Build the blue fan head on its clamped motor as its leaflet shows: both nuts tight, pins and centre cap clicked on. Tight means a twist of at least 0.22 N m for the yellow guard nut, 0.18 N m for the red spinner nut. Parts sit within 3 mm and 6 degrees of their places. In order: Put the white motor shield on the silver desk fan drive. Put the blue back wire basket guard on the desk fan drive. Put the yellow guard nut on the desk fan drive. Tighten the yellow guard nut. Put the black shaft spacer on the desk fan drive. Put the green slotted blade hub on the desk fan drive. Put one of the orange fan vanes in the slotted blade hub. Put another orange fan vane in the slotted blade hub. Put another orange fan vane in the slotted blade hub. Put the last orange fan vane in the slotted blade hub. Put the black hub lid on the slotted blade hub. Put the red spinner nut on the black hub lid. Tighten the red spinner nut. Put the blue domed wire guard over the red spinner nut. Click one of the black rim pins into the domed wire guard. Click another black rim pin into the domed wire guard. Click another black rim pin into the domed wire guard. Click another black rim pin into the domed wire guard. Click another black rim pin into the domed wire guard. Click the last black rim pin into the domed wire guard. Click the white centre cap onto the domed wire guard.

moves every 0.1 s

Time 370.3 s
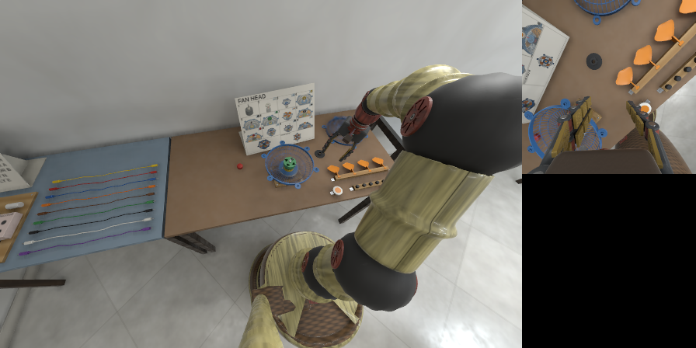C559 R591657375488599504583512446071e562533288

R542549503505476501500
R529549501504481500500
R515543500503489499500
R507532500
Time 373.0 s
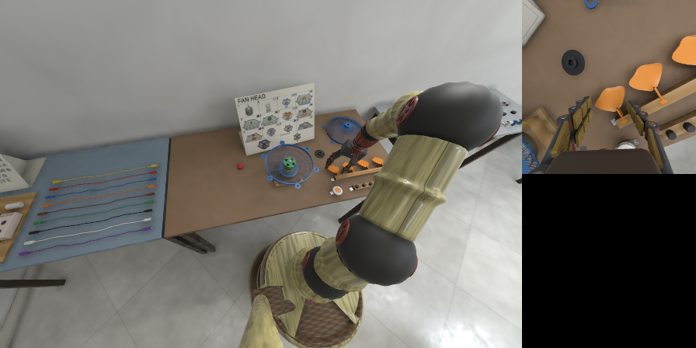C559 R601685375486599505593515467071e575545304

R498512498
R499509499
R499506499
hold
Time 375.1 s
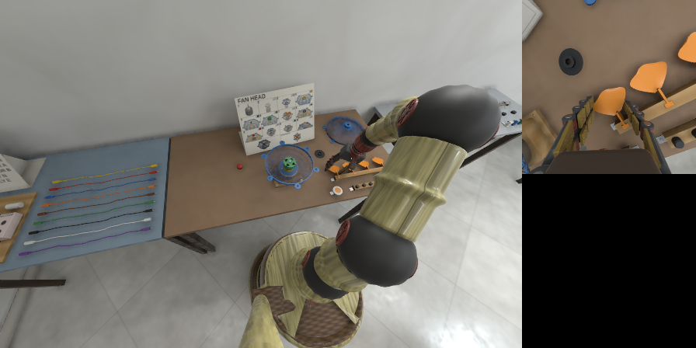C559 R600689375484598510593518467061e575546304

R500497498501500500500
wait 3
R499498499
hold
R498496499
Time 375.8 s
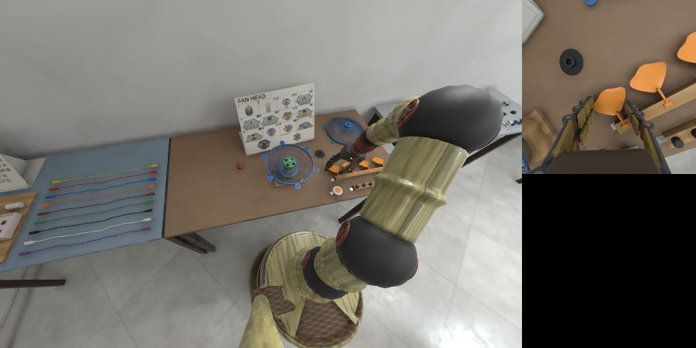C559 R601689375484598510593518467061e576546304

R499493499
R499492499
R499492499
R499492499
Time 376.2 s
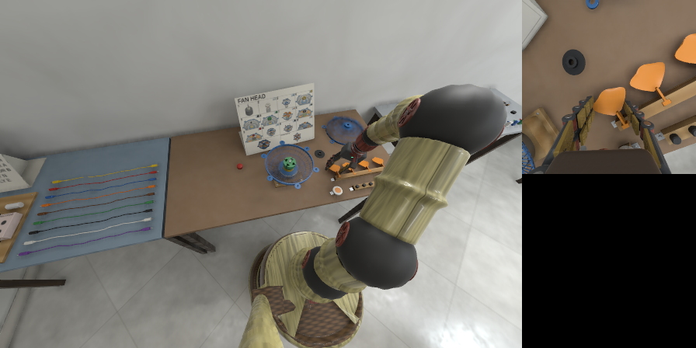C559 R600687375484598510593518467061e575545303

R499491499
R499491499
R499493499
R500495499
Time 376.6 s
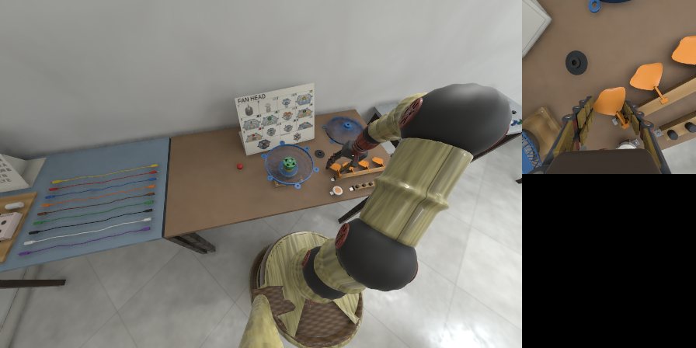C559 R600684375484598510593518467061e574544301

hold
hold
hold
R499496499
R499492499
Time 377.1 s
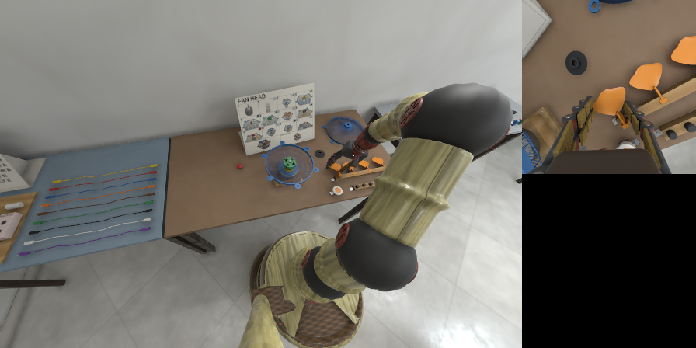C559 R600684375484598510593518467061e574544301

R499487499
R498482499500501500500
R496469500500505500500
R491456501500510499500
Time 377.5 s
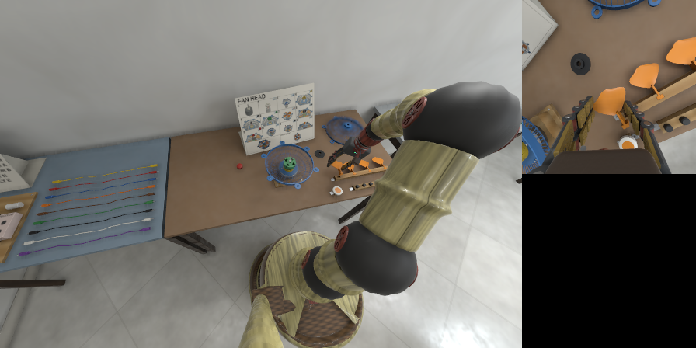C559 R600679375484598510592518466061e572541298

R481446503499516499500
R468444504499522500500
R453450508499526500500
R442460509500528500500
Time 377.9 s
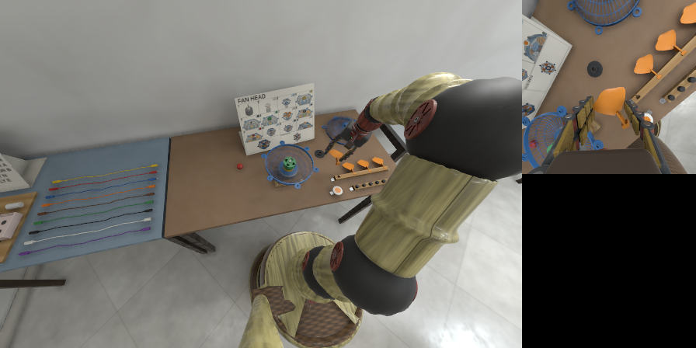C559 R589656377490599514579516440061e561533286

R433474510500528501500
R430483511501528502500
R432495511501524502500
R438503510501519502500
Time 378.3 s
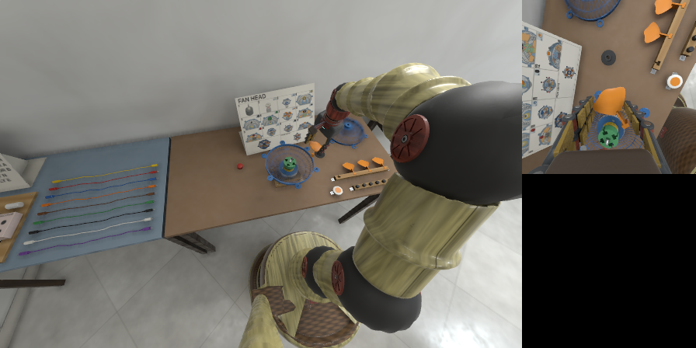C559 R563649382496598517551516416061e553530279

R451510507501511502500
R466513504501505502500
R481514502
R492514500
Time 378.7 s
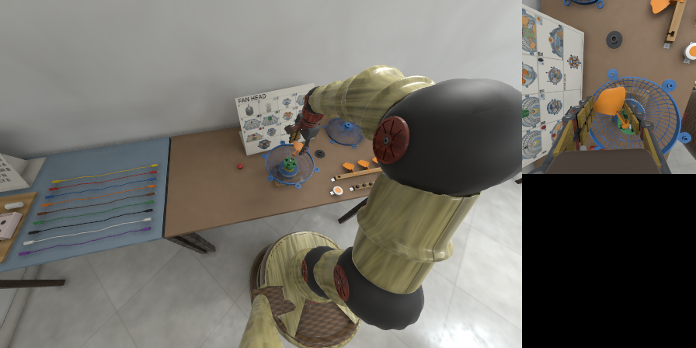C559 R547654384497598518542518411061e550531282

R498510500500500501500
R500506499
R501502500
hold
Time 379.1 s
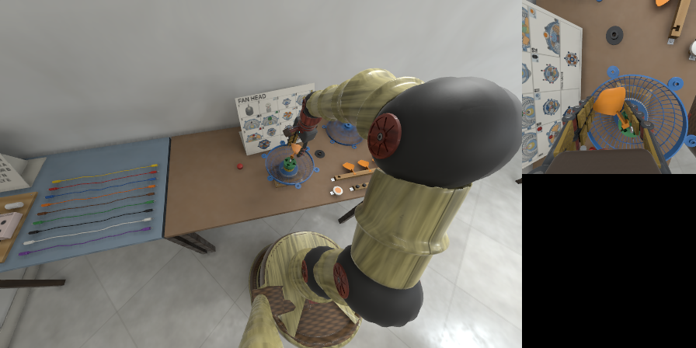C559 R546657384496598518542518411061e550532284

hold
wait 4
R502499499
hold
hold
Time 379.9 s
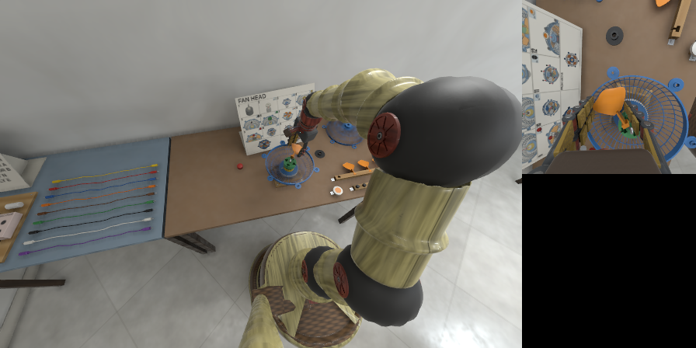C559 R547657385496598518542518411061e550532284

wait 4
R500499498
R500499497501499500500
R500500497
R501500498
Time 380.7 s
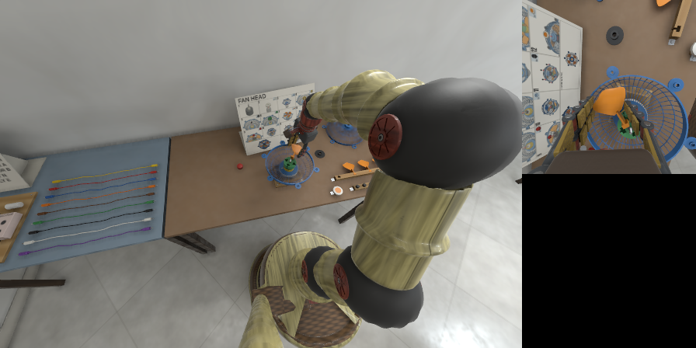C559 R547658384496598519543519411061e550532284

R501502499
R501503499
R501503499
R501502499
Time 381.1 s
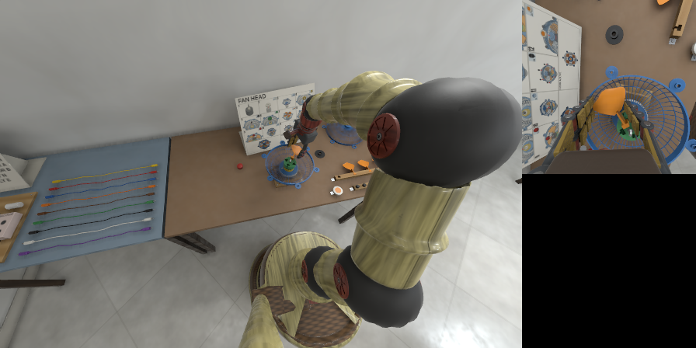C559 R547659384496598519543518411061e550532284

R501502499
R500503499
R500502499
hold
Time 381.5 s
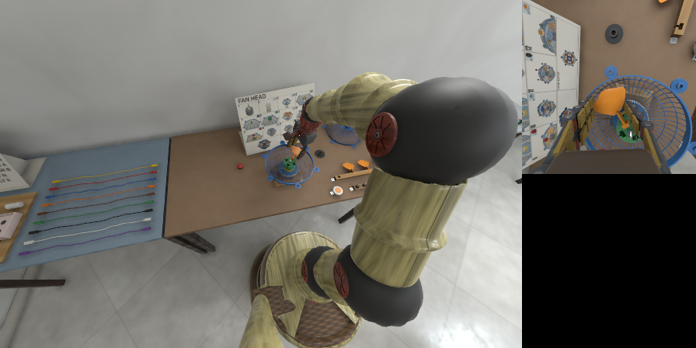C559 R547661384496598519543518411061e550532285

hold
hold
R501499499501500499500
R501501499
R501502499
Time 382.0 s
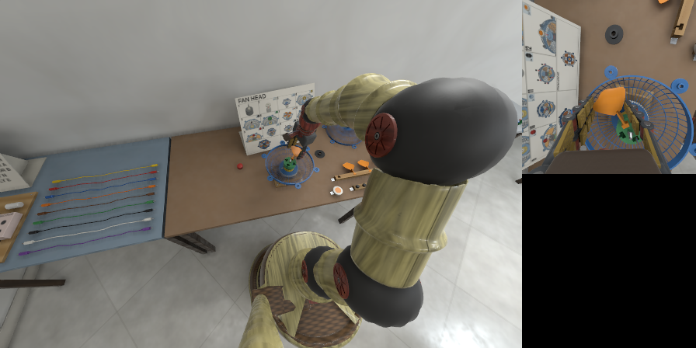C559 R547661384497598520543519412061e550532285

R501503499501499500500
R501503500
R501503499502500499500
R501502499
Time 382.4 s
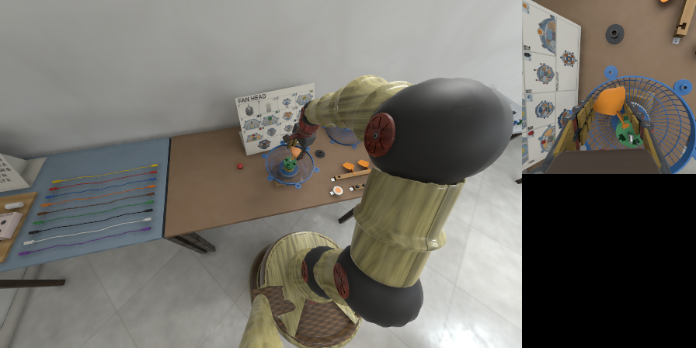C559 R547663384497598521543520412061e550533285

hold
hold
R500499499500500500510
hold
hold
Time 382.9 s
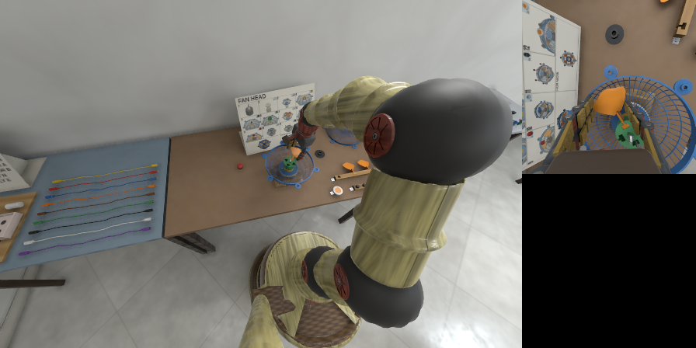C559 R547663384498598521543520412064e549533285

hold
R501498499
hold
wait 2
R501493500
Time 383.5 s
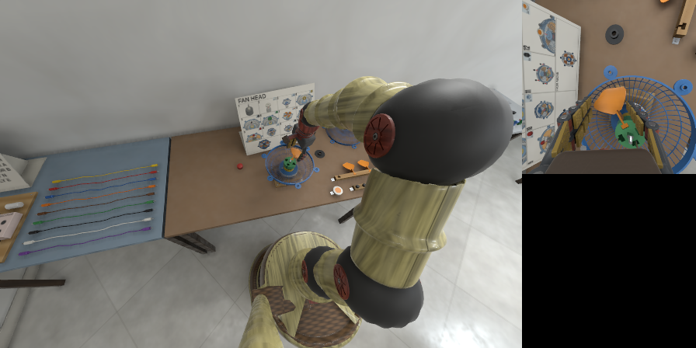C559 R547663384498598521543520412071e549533285

R501485500
R503475499500499500500
R508469498500498500500
R522472498499495500500
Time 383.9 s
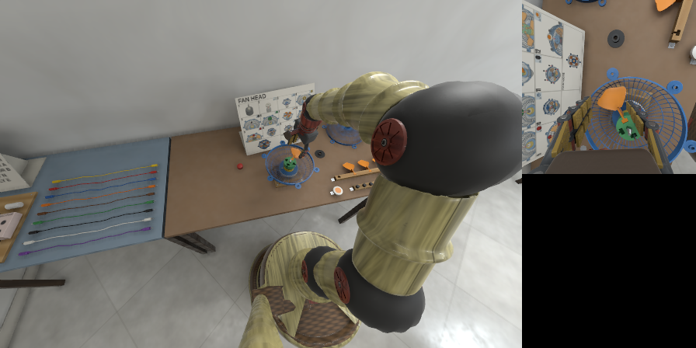C559 R548655384498598521544520413071e550531281

R539481498498491500500
R556493498497485499500
R566502498497481499500
R570510496496479499500
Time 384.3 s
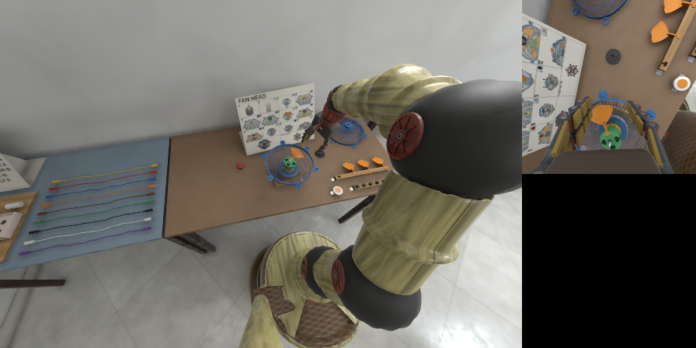C559 R567651383495598518560517422071e555531282

R570515496497478499500
R569519496497477500500
R568523496497476500500
R566527496498477500500
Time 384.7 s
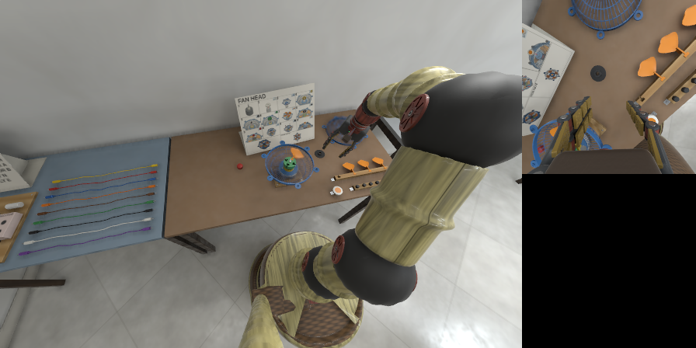C559 R594658382488599511581516444071e566535293

R563531496498479499500
R556533496499484499500
R547533497499488499500
R533529497500493499500
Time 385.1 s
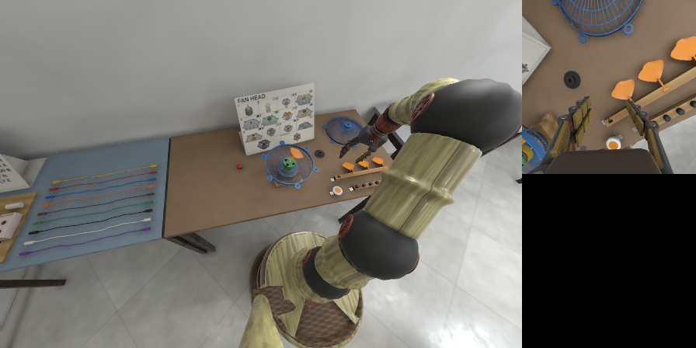C559 R617672381485599506592516465071e580544304

R521525498
R509519498
R503515499
R500510499
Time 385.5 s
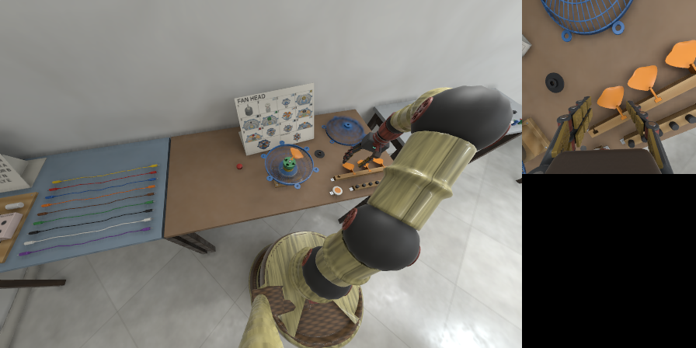C559 R623680380485599505593516467071e585549308

R499506499
hold
R499499499
hold
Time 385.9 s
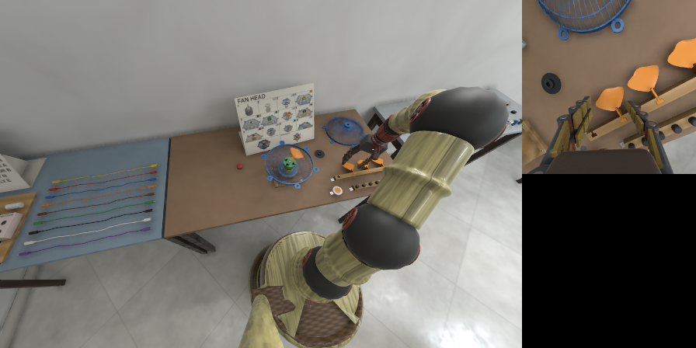C559 R623683380486599505593515467071e585550308

hold
hold
hold
R498498499
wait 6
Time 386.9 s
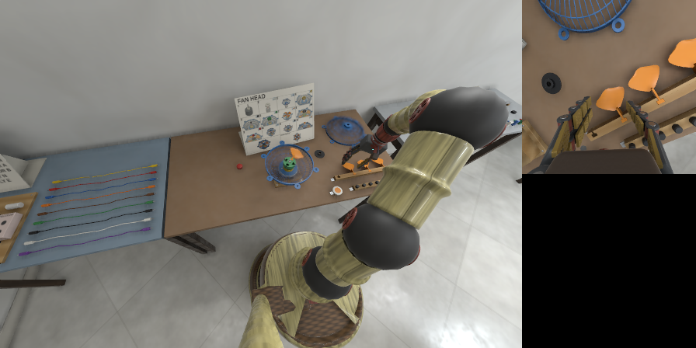C559 R622683380486599505593515467071e585550308

R498501498
R498505497
R497510497
R498512497
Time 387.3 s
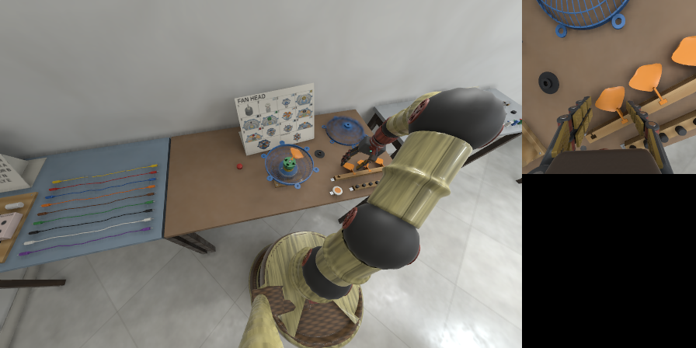C559 R622686380486599505593515467071e585550309

R498512498
R499509498
R499506499
R499503499
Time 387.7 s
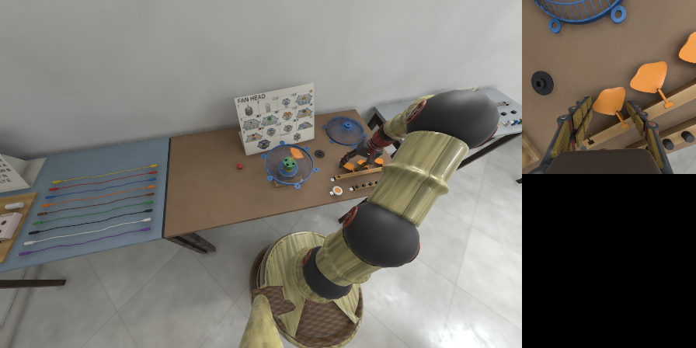C559 R622690379486599505593515467071e586552310

hold
hold
hold
R499500499500500500460
R499500499500500500460
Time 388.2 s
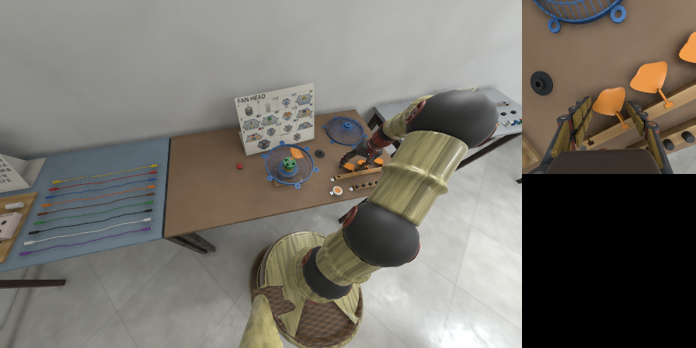C559 R622690380486599505593515467071e586552311

R499500499500500500460
hold
R499500499500500501460
R499500499500500501460
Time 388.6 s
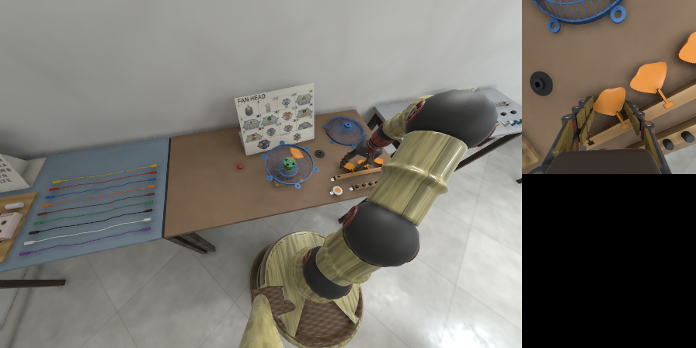C559 R622690380486599505593515467062e586552311

R499500499500500501490
R499500499501500500490
R499500499501500501490
R499498498503500501500
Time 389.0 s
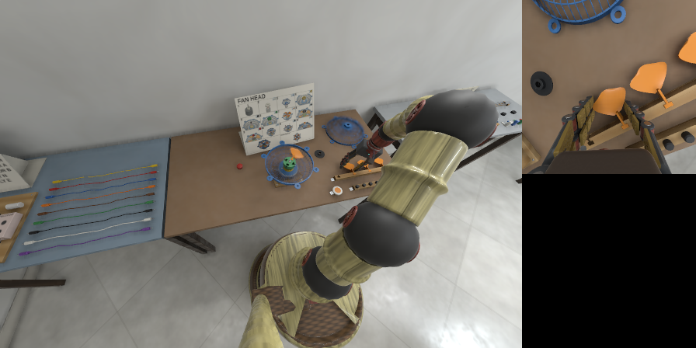C559 R622690380486599505593515467062e586552311

R499496498505500502500
R499496498
hold
hold
hold
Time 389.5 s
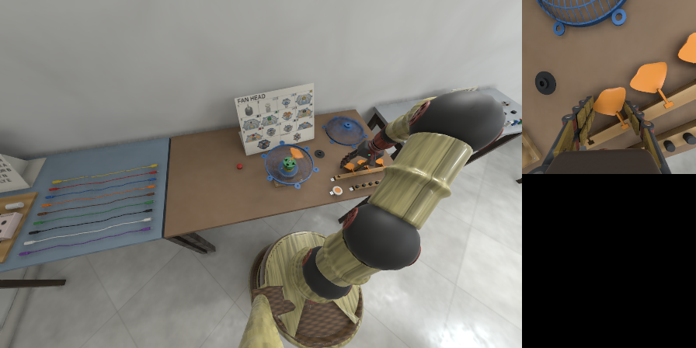C559 R622689379484598509593518468061e586552309

hold
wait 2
R500497499
R500496499
R500494499
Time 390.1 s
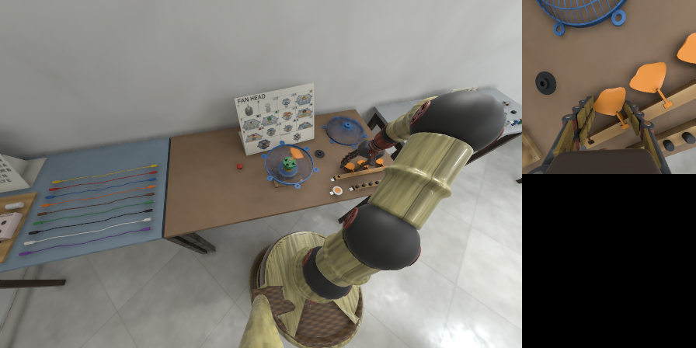C559 R622689379484598509593518468061e586551309

R499493499
R499492499
R499492499501500500500
R499492499
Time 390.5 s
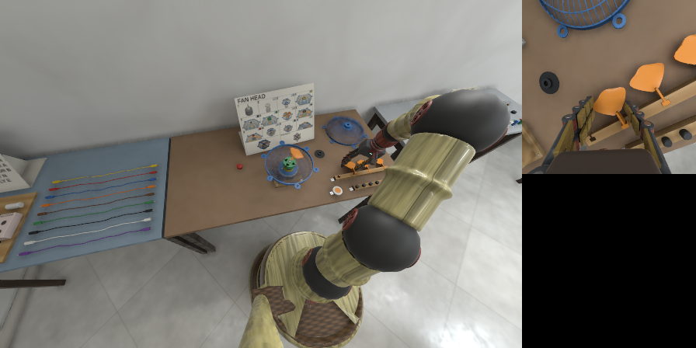C559 R622686379484598510593518468061e586550308

R500492499
R500492499
R500493499
hold
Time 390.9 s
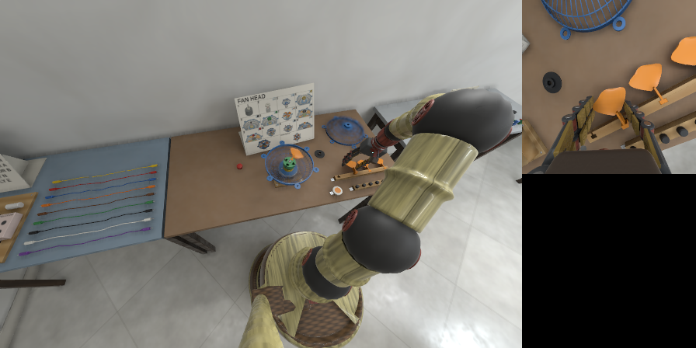C559 R622684379484598510593518468061e585549307

hold
hold
R499496499
R499492499
R499487499
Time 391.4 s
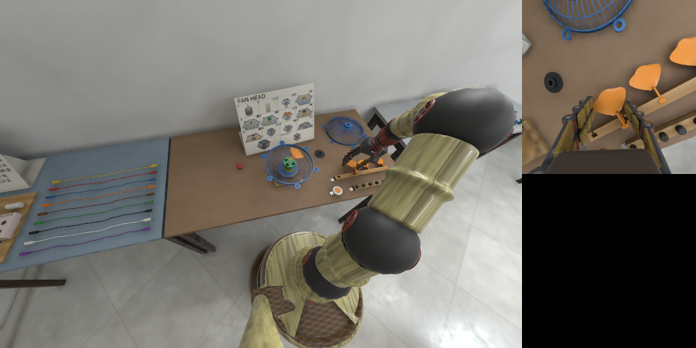C559 R622682379484598510593518468061e585549306

R497481499500499499500
R489471496500491498500
R478461493500481497500
R463455489500469495500
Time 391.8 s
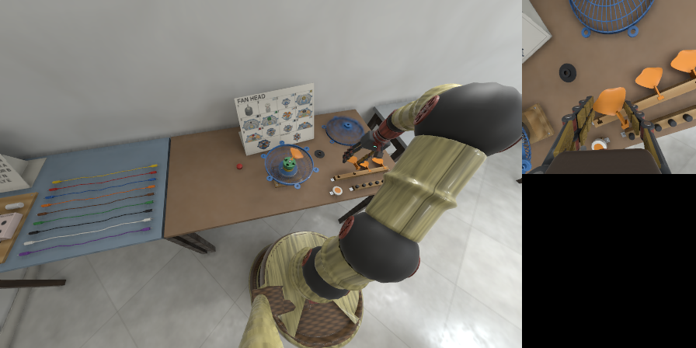C559 R616671378486599508598515484061e579544301

R450456486500460494500
R444462485500454494500
R444468484499452496500
R445474484498451497500
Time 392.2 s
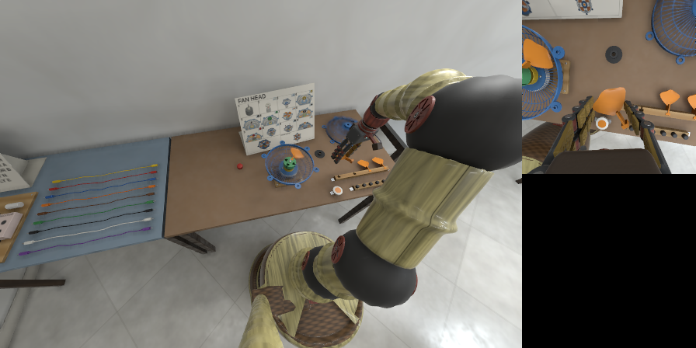C559 R598658373491600502593507537061e566535290

R446477484497451498500
R445481484496451498500
R445482484496451499500
R443484484496452500500
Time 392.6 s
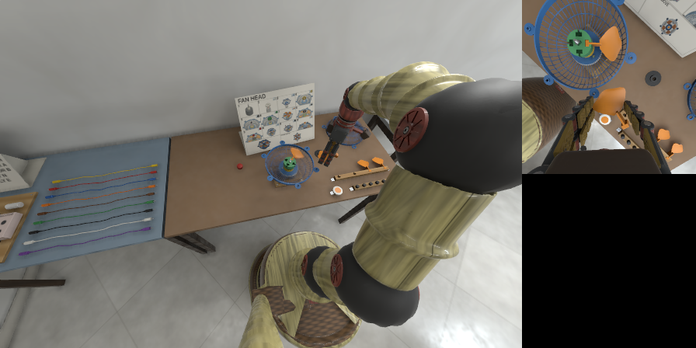C559 R574649366498600493542508590061e556531282

R441486483495452502500
R437490481494452503500
R433494481494453504500
R433501481494460504500
